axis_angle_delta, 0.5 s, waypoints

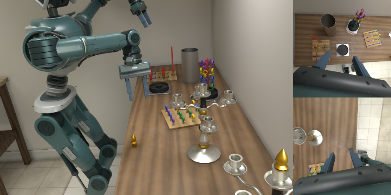R 411 -359 1031, 7 -24 -97, -97 -23 -1, 47. L 437 262 1186, 41 -10 -91, -25 -97 0, 68. Base. Camera 517 -1272 1439, -8 91 -41, 99 4 -10

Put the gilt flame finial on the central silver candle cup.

right position: -4.5 1.8 -15.3; rotation: -0.44 -0.18 0.88 19.9
left position: 0.0 0.0 0.0
